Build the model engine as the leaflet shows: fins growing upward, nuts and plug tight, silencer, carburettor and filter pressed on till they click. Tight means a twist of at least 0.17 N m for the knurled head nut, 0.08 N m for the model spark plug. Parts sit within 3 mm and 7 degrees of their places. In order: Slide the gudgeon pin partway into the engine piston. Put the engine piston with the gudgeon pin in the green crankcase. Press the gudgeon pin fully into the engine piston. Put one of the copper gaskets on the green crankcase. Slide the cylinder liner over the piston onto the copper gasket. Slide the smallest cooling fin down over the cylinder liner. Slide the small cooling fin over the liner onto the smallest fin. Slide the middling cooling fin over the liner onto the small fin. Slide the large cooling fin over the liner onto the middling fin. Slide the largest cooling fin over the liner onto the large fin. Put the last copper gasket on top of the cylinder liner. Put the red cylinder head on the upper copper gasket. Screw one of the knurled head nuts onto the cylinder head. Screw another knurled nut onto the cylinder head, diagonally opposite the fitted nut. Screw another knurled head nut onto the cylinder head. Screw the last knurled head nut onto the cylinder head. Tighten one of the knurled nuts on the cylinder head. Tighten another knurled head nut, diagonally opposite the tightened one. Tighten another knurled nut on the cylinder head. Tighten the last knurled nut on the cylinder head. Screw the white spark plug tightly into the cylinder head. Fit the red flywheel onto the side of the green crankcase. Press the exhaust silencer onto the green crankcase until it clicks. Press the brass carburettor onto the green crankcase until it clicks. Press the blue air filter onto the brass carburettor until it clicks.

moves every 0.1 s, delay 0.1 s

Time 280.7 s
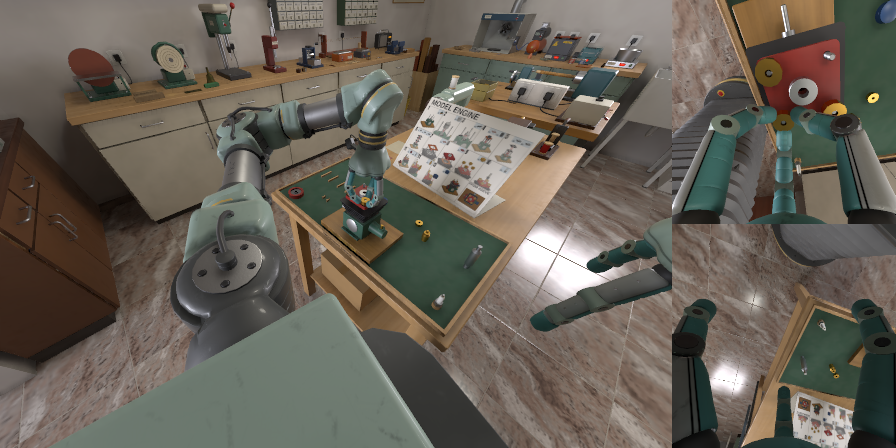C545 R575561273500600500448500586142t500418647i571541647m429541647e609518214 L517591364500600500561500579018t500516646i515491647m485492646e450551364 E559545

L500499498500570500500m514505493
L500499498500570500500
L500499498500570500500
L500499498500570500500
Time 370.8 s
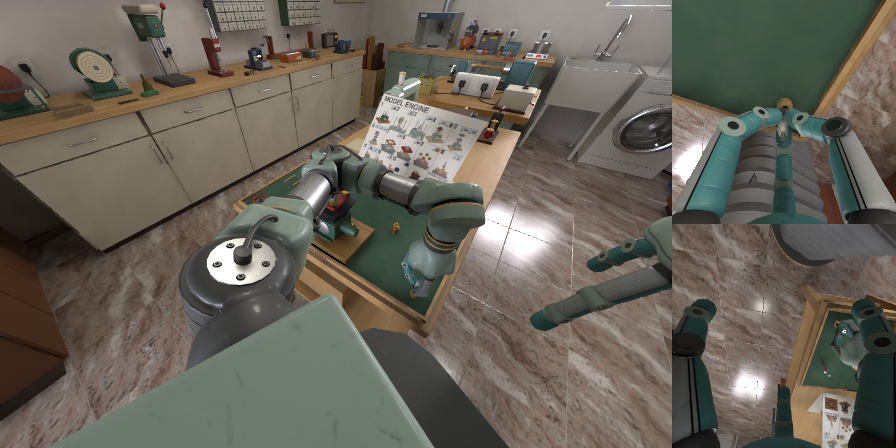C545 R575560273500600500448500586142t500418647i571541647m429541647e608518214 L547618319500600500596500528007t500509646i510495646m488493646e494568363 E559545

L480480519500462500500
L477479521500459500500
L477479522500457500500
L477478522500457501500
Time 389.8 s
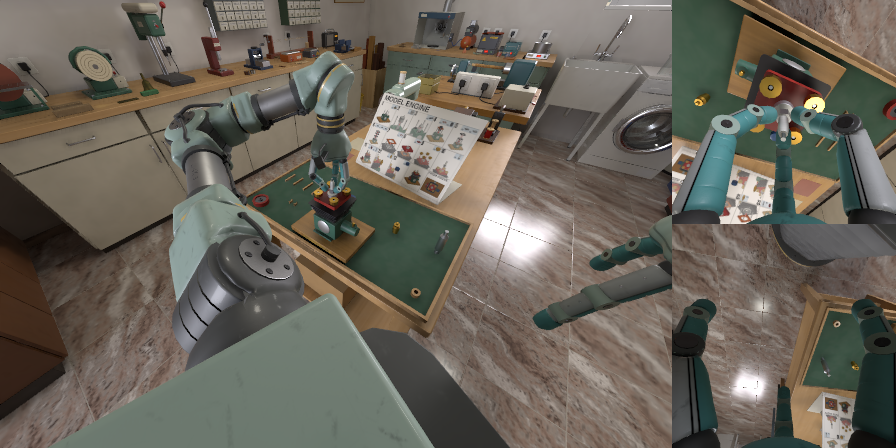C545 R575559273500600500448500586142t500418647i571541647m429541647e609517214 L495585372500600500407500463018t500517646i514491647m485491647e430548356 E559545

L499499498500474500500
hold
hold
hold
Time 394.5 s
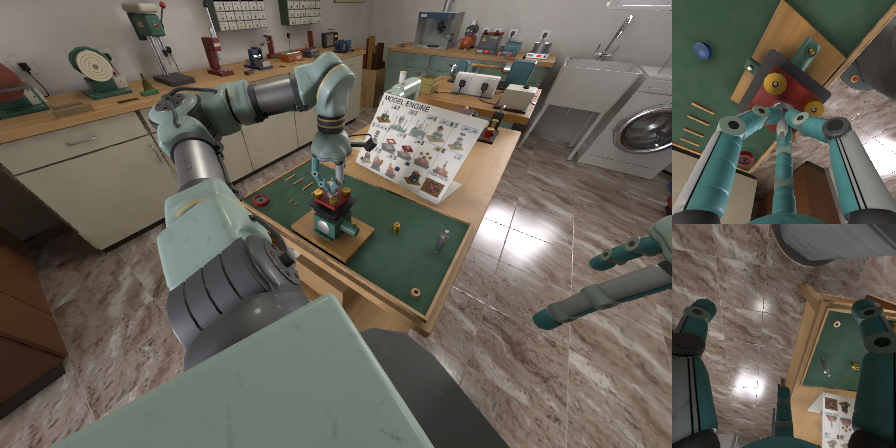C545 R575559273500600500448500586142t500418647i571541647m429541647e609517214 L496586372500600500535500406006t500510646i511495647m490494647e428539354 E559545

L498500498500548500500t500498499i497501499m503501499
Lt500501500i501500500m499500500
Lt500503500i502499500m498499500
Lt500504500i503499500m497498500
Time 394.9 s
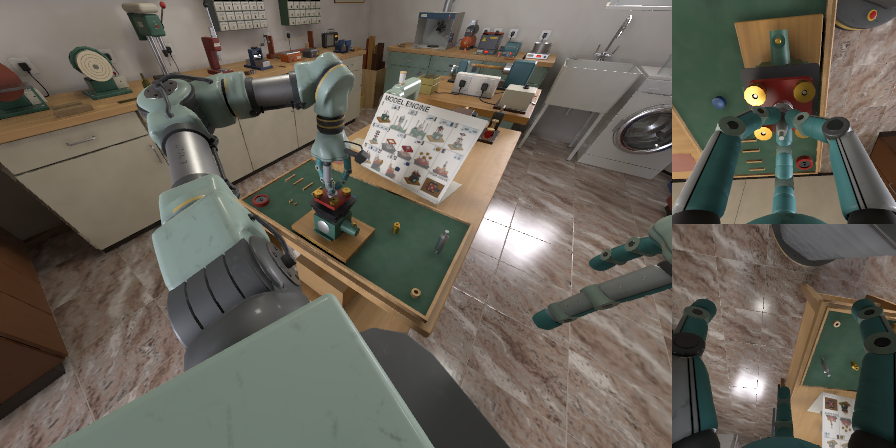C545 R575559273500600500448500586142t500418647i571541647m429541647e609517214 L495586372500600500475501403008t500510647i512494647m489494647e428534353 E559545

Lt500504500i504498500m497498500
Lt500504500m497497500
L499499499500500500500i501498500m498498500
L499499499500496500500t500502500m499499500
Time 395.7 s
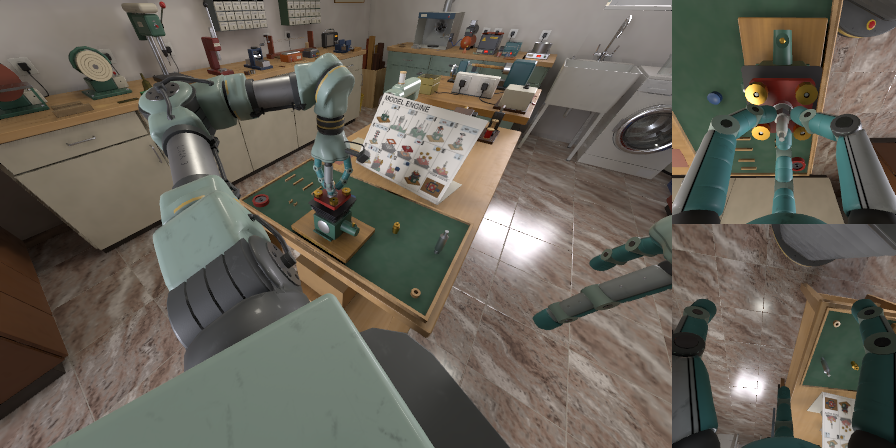C545 R575559273500600500448500586142t500418647i571541647m429541647e609517214 L495586372500600500503500400019t500517646i515491647m485491647e428537354 E559545

L500499499500430500500
L499499499500430500500
L499499498500430500500
L499499498500430500500
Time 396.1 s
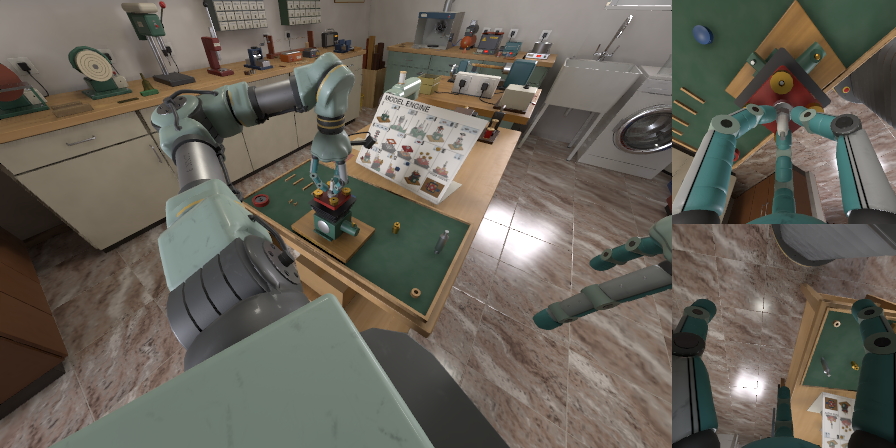C545 R575559273500600500448500586142t500418647i571541647m429541647e609517214 L496586372500600500567500426019t500517646i515491647m485491647e429541355 E559545

L499499498500430500500
L499499499500430500500
L498499499500430500500
L498499499500430500500
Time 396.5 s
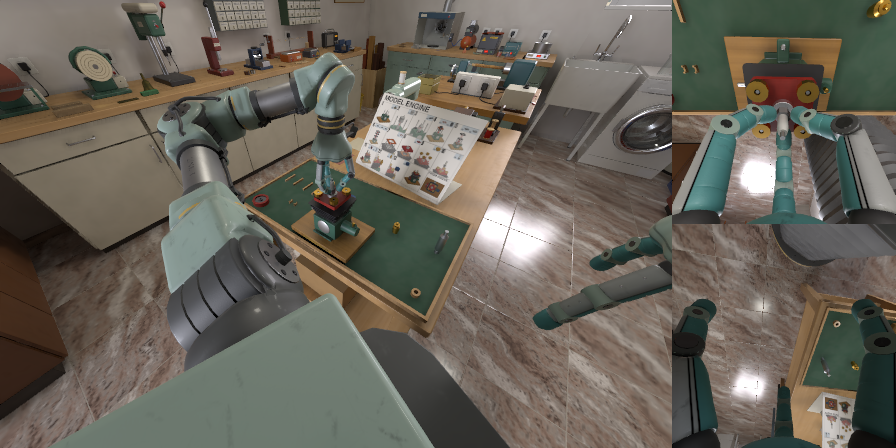C545 R575559273500600500448500586142t500418647i571541647m429541647e609517214 L496586372500600500600500497019t500517646i515491647m485491647e429544356 E559545

L498499499500430500500
L499499498500431500500
L499499498500431500500
L499499498500430500500
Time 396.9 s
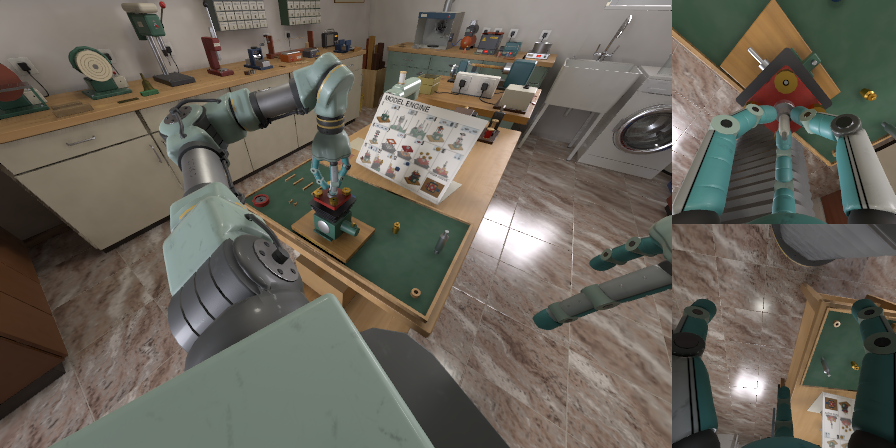C545 R575559273500600500448500586142t500418647i571541647m429541647e609517214 L495586372500600500571500570019t500517646i515491647m485491647e429545356 E559545

L498499499500430500500
L498499499499430500500
L498499498499430500500
L498499498500430500500
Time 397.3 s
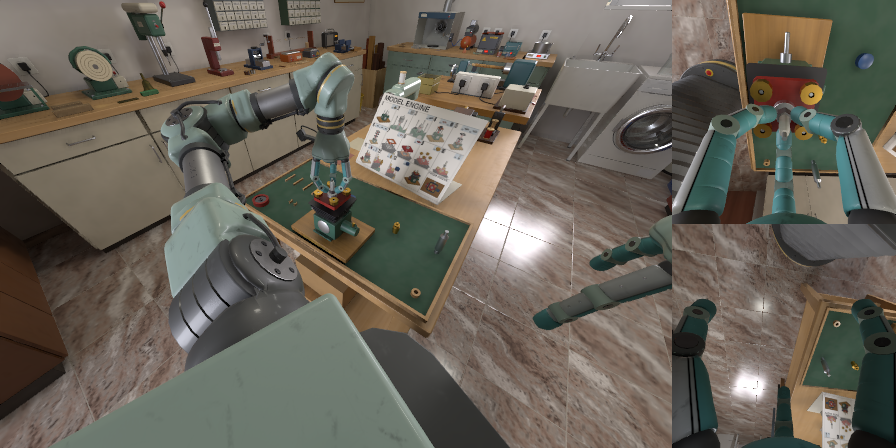C545 R575559273500600500448500586142t500418647i571541647m429541647e609517214 L495586372500600500499500600019t500517646i515491647m485491647e429546356 E559545

L499499498500430500500
L499499498500430500500
L499498498500430500500
L499499498500430500500
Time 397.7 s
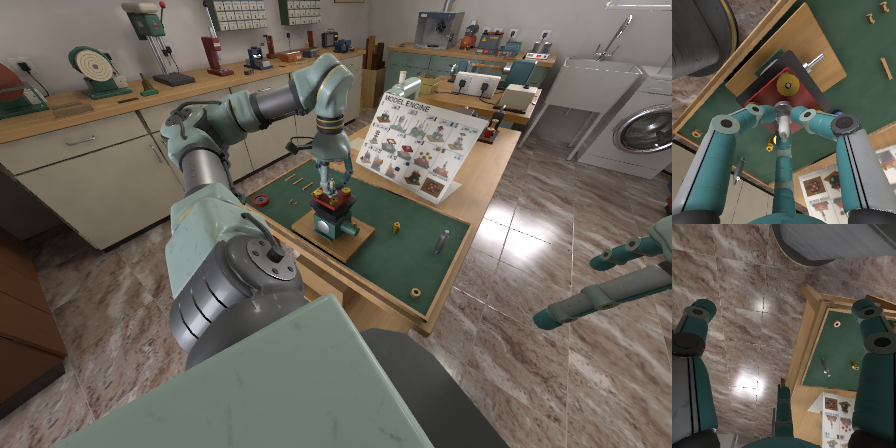C545 R575559273500600500448500586142t500418647i571541647m429541647e609517214 L495586372501600500420500560019t500517646i515491647m485491647e429546356 E559545

L499499498499430500500
L499499498500430500500
L499498498500430500500
L499499498500434500500
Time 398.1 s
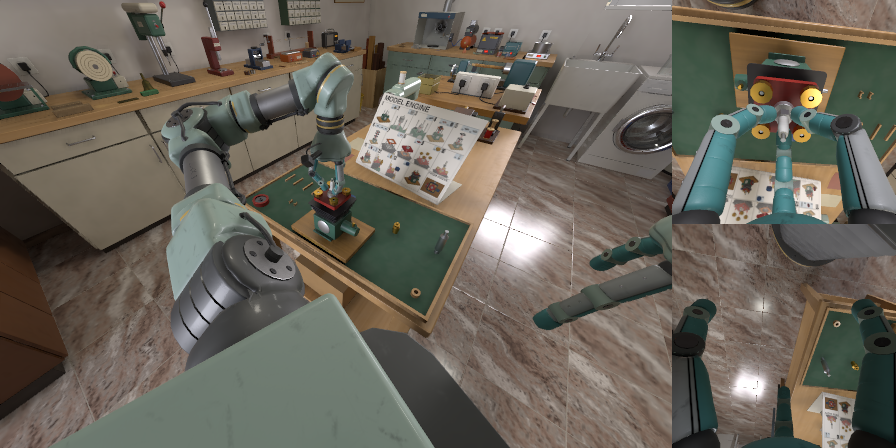C545 R575559273500600500448500586142t500418647i571541647m429541647e609517214 L495586372500600500400500494019t500517646i515491647m485491647e429547356 E559545

L499498498500453500500
L499499498500474500500
hold
hold
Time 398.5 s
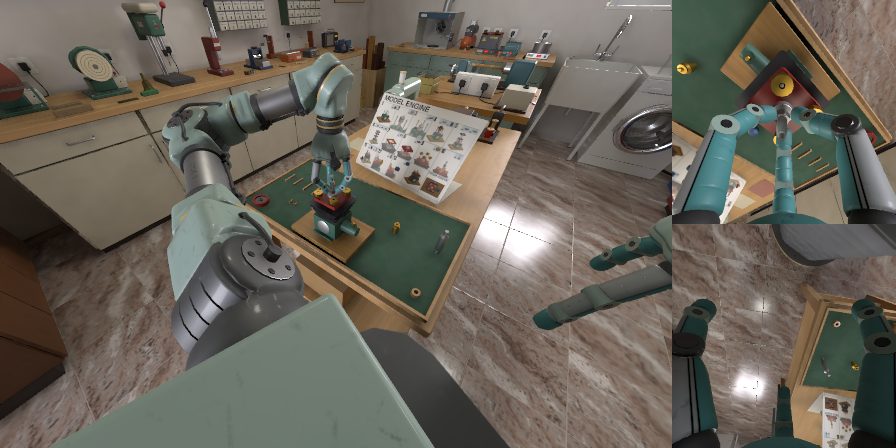C545 R575559273500600500448500586142t500418647i571541647m429541647e609517214 L495586372500600500422500438019t500517646i515491647m485491647e430547356 E559545

hold
hold
L500498499
Lt500496500i495503499m504503499
Lt500495500m505503499
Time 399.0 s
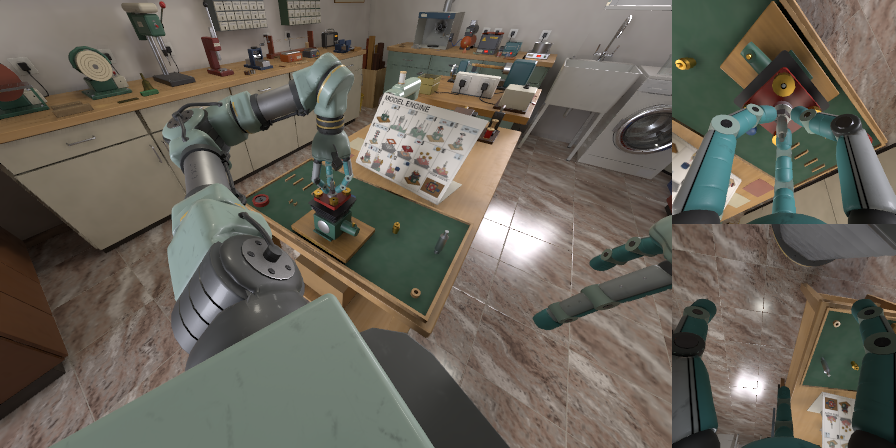C545 R575559273500600500448500586142t500418647i571541647m429541647e609517214 L495586372500600500423500437018t500517646i515491647m485491647e430547356 E559545

L500498498t500495500i495503500m505503500
Lt500495500i496503500m504502500
Lt500495500i500500499m499499500
Lt500499500i497502499m503501499
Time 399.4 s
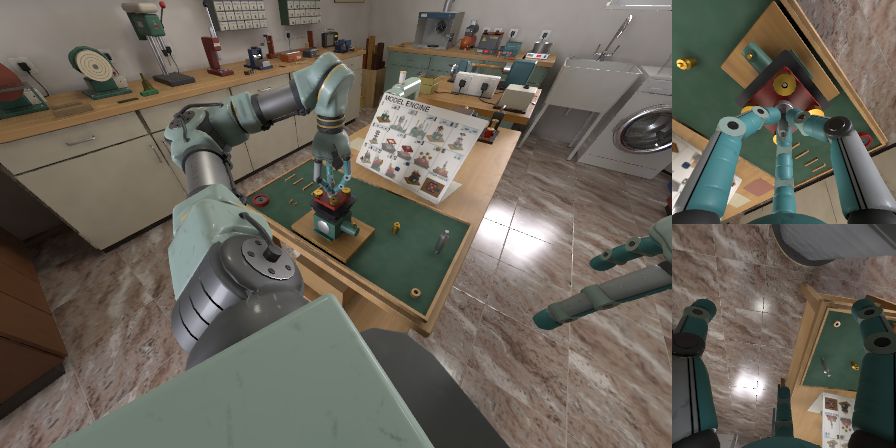C545 R575559273500600500448500586142t500418647i571541647m429541647e609517214 L495586372500600500423500437009t500511647i511494648m488493647e430547356 E559545

Lt500497497i493504496m508504496
Lt500494495i489506494m512507493
L499499499500504500500t500492495i488507493m513508492
L499499498500523500500m513507493
L499498498500544500500i489505494m512506494
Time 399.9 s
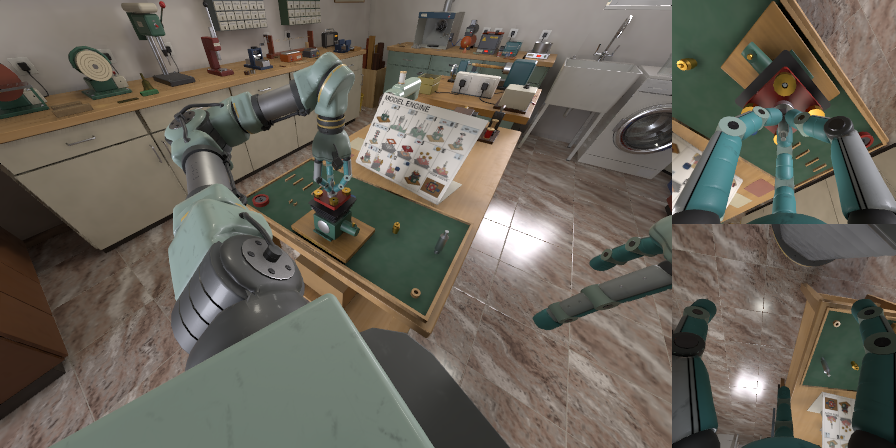C545 R575559273500600500448500586142t500418647i571541647m429541647e609517214 L495586372500600500421500438006t500510646i510495646m489494646e430547356 E559545

L499498498500561500500
L499499499500568500500
L499499499500570500500
L499499499500570499500
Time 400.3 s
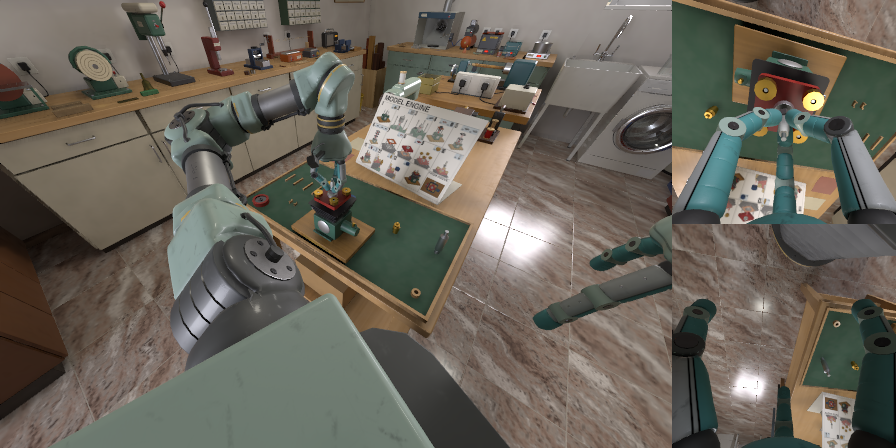C545 R575559273500600500448500586142t500418647i571541647m429541647e609517214 L495586372500600500401500511006t500510646i509494646m488495647e430547356 E559545

L500499499500570500500
L500499499500570500500m513504493
L500499498501570500500
L500499498501570499500
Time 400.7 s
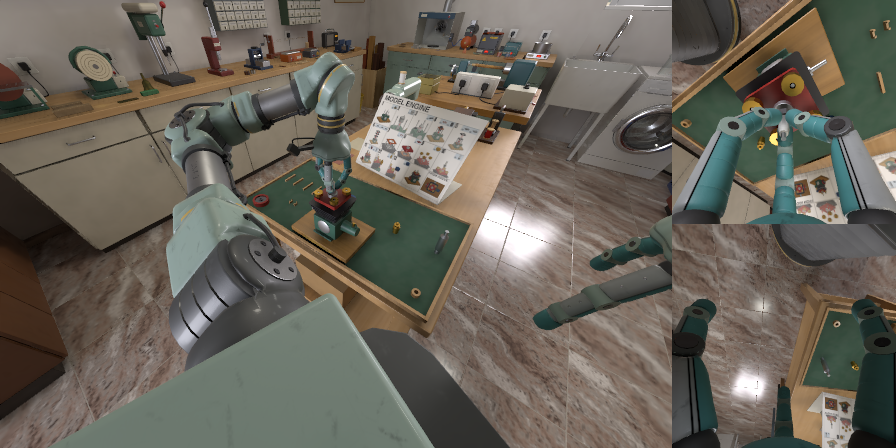C545 R575559273500600500448500586142t500418647i571541647m429541647e609517214 L496586372500600499431500573006t500511646i510495646m489495646e430547356 E559545

L500499498501570499500e501502502
L500499498500570500500
L500499497500570500500
L500499497500570500500
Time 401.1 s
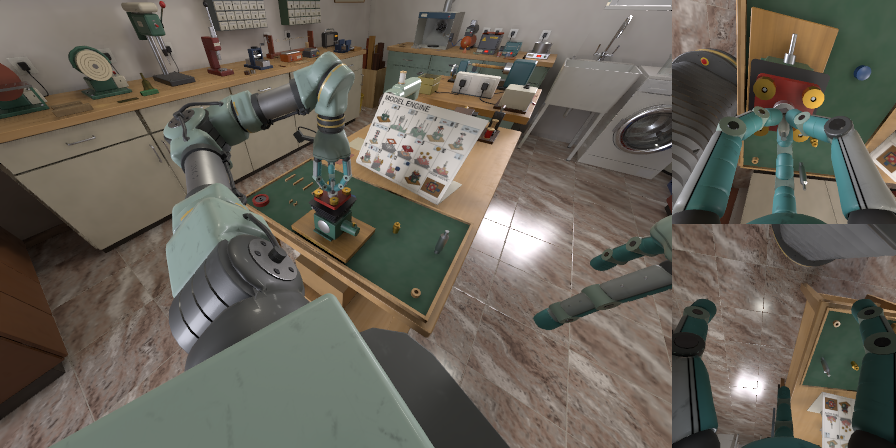C545 R575559273500600500448500586142t500418647i571541647m429541647e609517214 L496586372500600500505500600006t500511646i510495646m489495646e430547356 E559545

L500499497500570500500
L500499497500570500500
L500499497500570500500
L500499497500570499500
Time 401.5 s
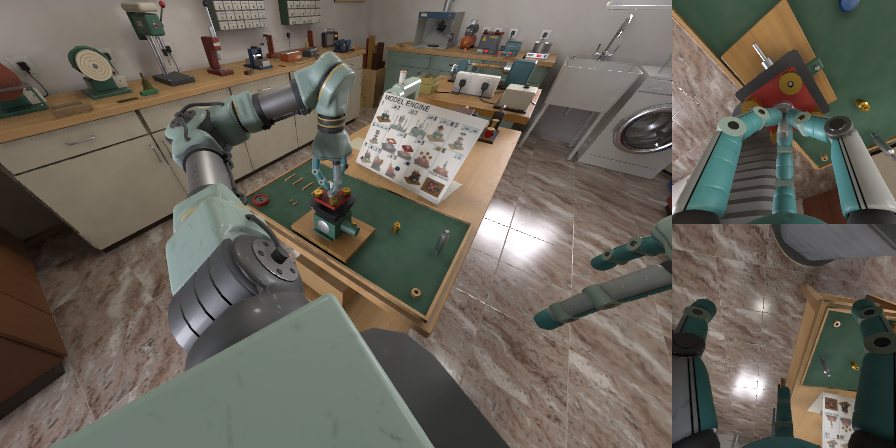C545 R575559273500600500448500586142t500418647i571541647m429541647e609517213 L496586372500600500576500565006t500511646i510495646m489495646e431547356 E559545

L500499496500570499500
L499499496500570499500e500498501
L499499496500570500500e501501500
L499499497500570500500e501500500
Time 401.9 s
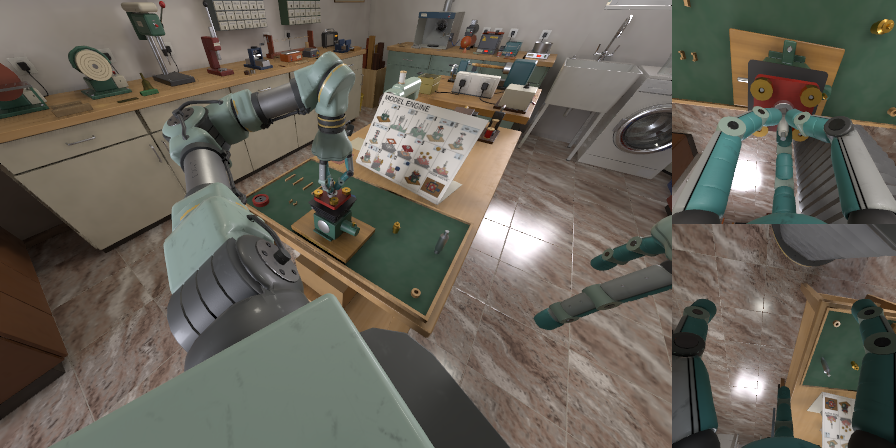C545 R575559273500600500448500586142t500418647i571541647m429541647e609517214 L496586372500600500598500481006t500510646i510494646m489494646e430546356 E559545

L499499497500570500500
L498499497500570500500e499499500
L498499497500570500500
L498499497500570500500
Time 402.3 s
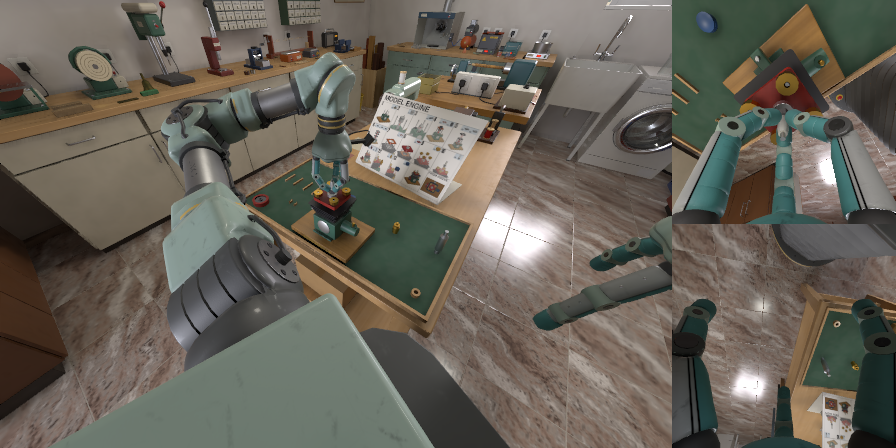C545 R575559273500600500448500586142t500418647i571541647m429541647e609517214 L496586372500600500562500421006t500510646i510494646m489494646e430545356 E559545

L498499497500570500500
L498499498500567500500t500494497i492505496m510504495
L498499498500548500500t500498500i497502499m503502499
L498499498500526500500t500501500i501500500m499500500
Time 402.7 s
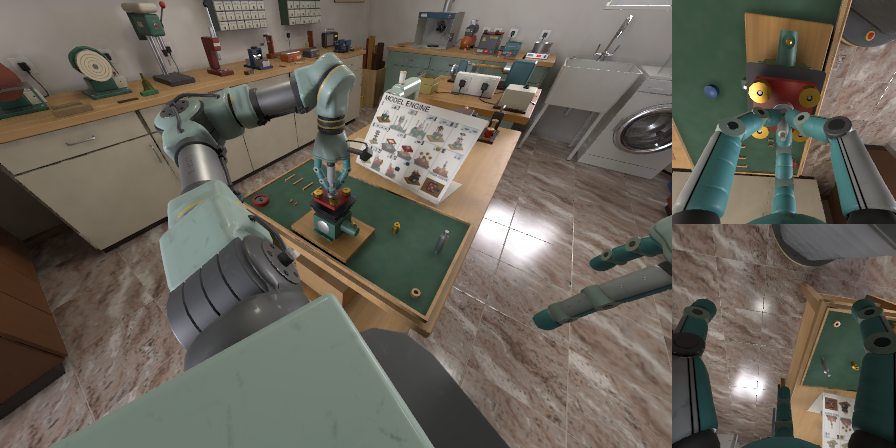C545 R575559273500600500448500586142t500418647i571541647m429541647e609517214 L496586372500600500487500401007t500510646i510494646m489494647e429542355 E559545

Lt500502500i502499500m498499500
Lt500504499i503499499m498498499
Li503499500
hold
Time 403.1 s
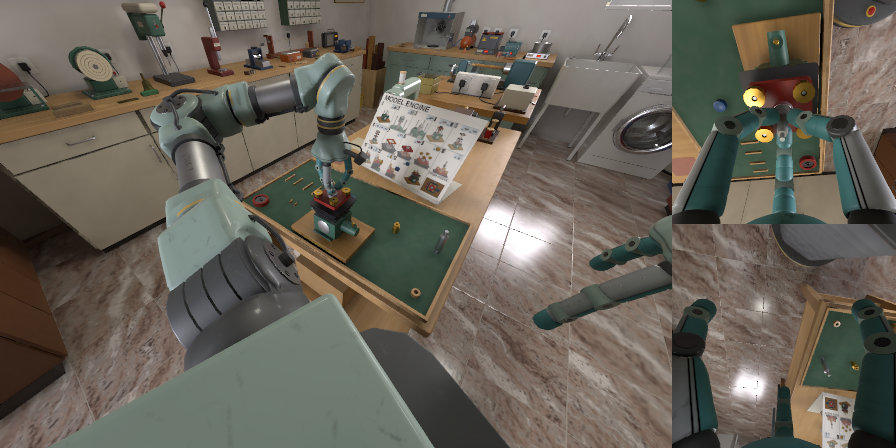C545 R575559273500600500448500586142t500418647i571541647m429541647e609517214 L495586372500600500474500404012t500513646i512492646m487493646e429541355 E559545

Lt500502500
Lt500502501
Li501500500
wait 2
Lt500503500i503498500m497498500
hold
Lt500503500
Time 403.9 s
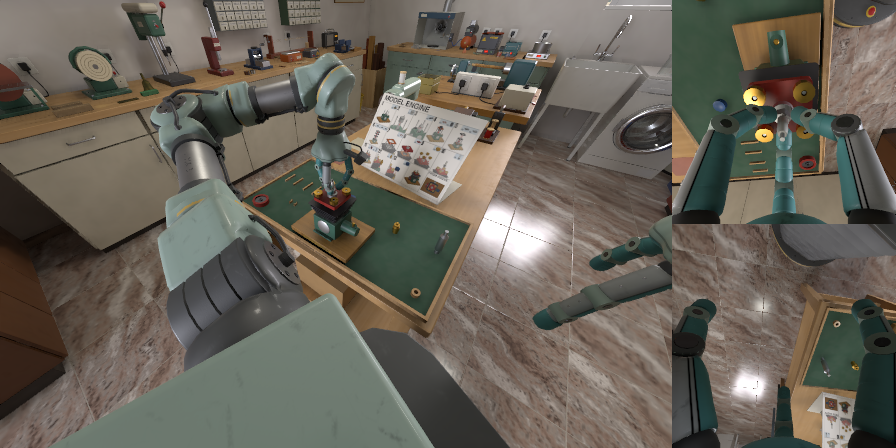C545 R575559273500600500448500586142t500418647i571541647m429541647e609517214 L496586372500600500474500403020t500518646i516491646m485491646e429541355 E559545

hold
L499499499500488500500
L499499499500468500500e502512503
L499499498500448500500
L499499498500437500500
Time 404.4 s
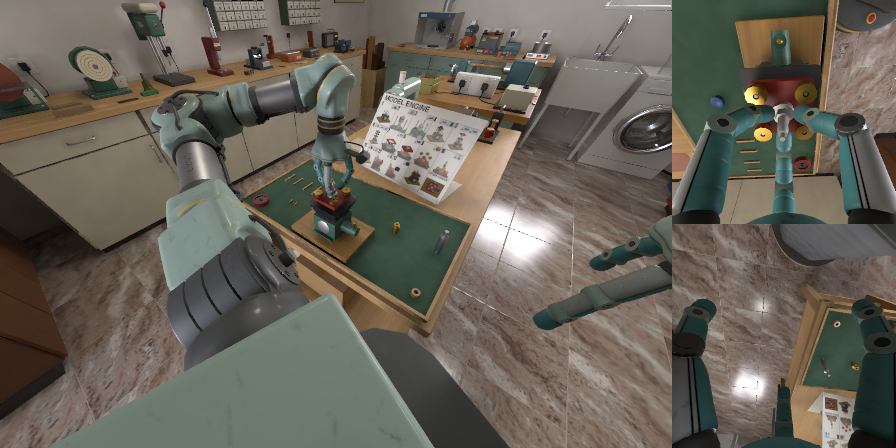C545 R575559273500600500448500586142t500418647i571541647m429541647e609517214 L496586372500600500493500400023t500520646i517490647m483490646e429543355 E559545

L499499498500433500500
L499498499500432500500
L499499499500432500500
L499499499500432500500
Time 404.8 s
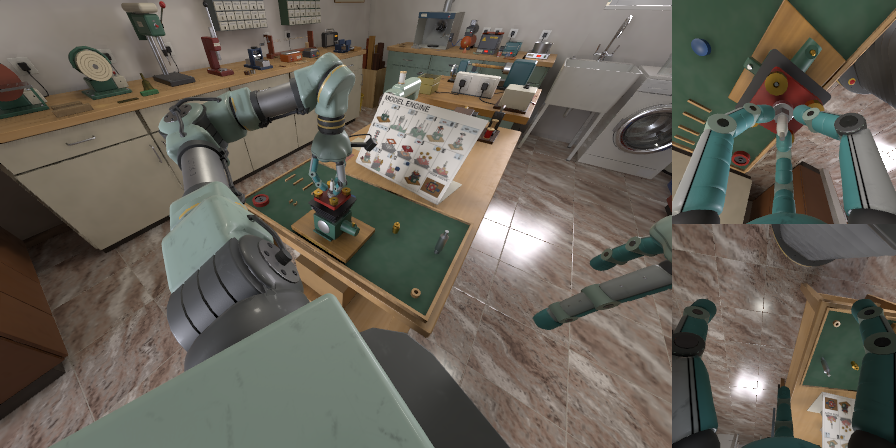C545 R575559273500600500448500586142t500418647i571541647m429541647e609517214 L496586372500600500557500418023t500520646i517490647m483490646e429545356 E559545

L499499498500432500500
L499499498500432500500
L499499499500432500500
L499499499500433500500
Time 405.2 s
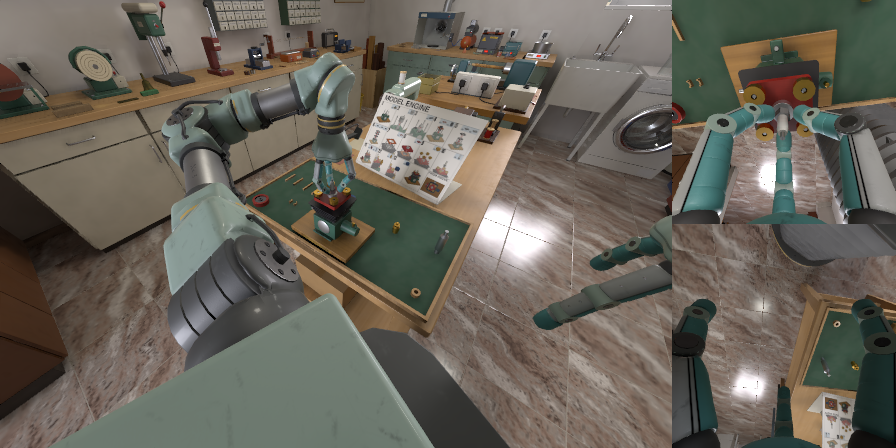C545 R575559273500600500448500586142t500418647i571541647m429541647e609517214 L496586372500600500598500482023t500520646i517490647m483490646e430546356 E559545

L499499499500433500500
L498499498500432500500
L498499498500432501500
L498498498500432500500
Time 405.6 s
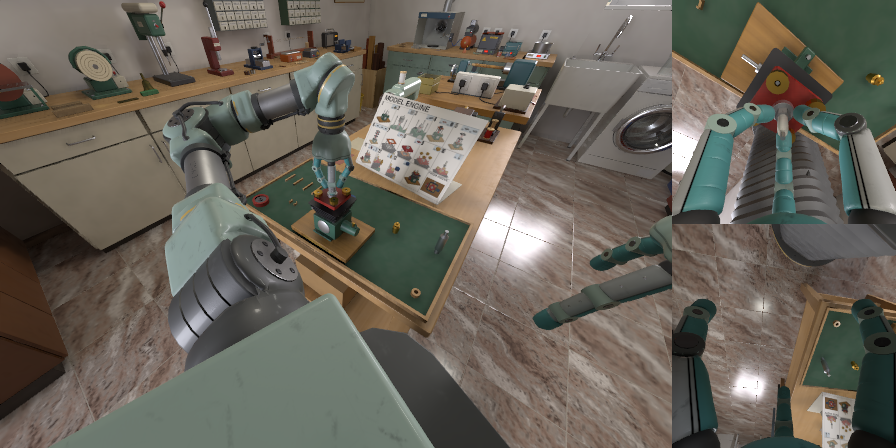C545 R575559273500600500448500586142t500418647i571541647m429541647e609517214 L496586372500600500577500564023t500520646i517490647m483490646e430546356 E559545

L499499498500432500500
L498499499500432500500
L498499499500432500500
L498499499500433500500
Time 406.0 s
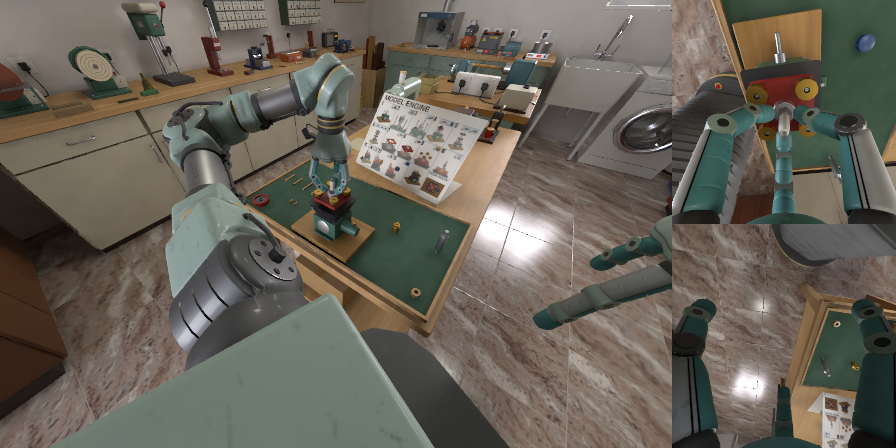C545 R575559273500600500448500586142t500418647i571541647m429541647e609517214 L496586372500600500509500600023t500520646i517490647m483490646e430547356 E559545

L499499498500433500500
L499499498500432500500
L499498498500432500500
L499499498499432500500
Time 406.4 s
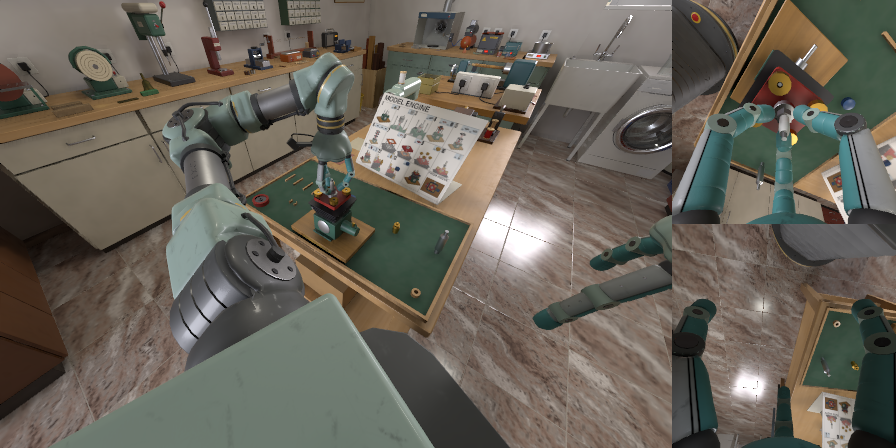C545 R575559273500600500448500586142t500418647i571541647m429541647e609517214 L495586372500600500444500583023t500520646i517490647m483490646e430547356 E559545

L499499498499432500500
L499499498500432500500
L499499498500432500500
L499499498500433500500
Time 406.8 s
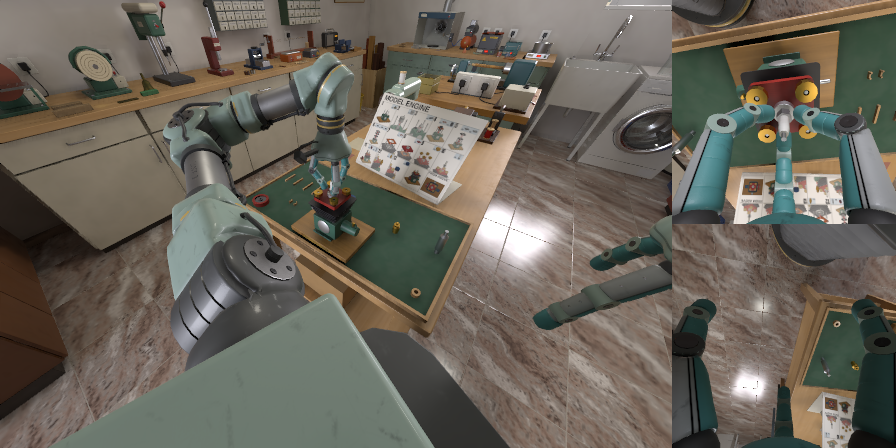C545 R575559273500600500448500586142t500418647i571541647m429541647e609517214 L495586372500600500402500519023t500520646i517490647m483490646e430547356 E559545

L499499498500444500500
L499498498500465500500
hold
L500498498500496500500
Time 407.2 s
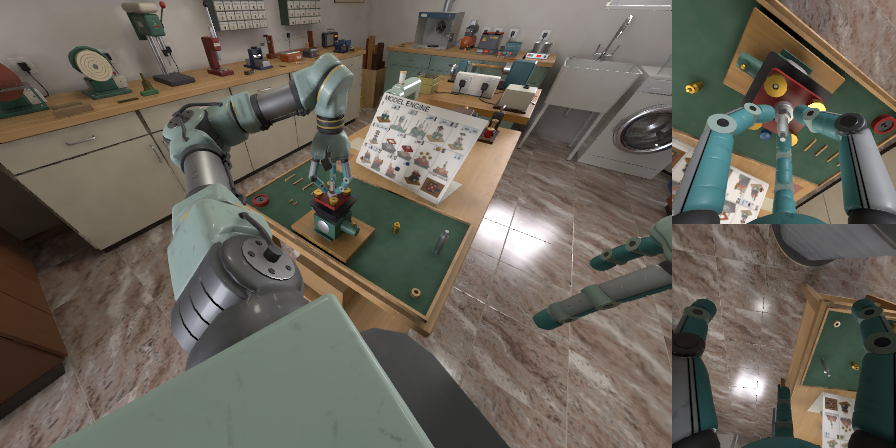C545 R575559273500600500448500586142t500418647i571541647m429541647e609517214 L495586372500600500411500454023t500520646i517490647m483490646e430547356 E559545

hold
hold
hold
L499504499
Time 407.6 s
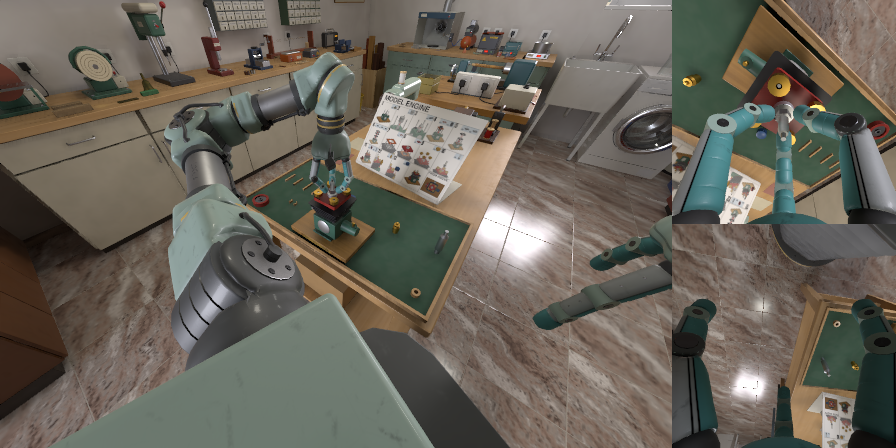C545 R575559273500600500448500586142t500418647i571541647m429541647e609517214 L495586372500600500413500451023t500520646i517490647m483490646e430547356 E559545

L498509498t500496500i497502500m503502500
L498509498i496503500
Lt500496500i496503500m503502500
Lt500496500i496503500m504502500
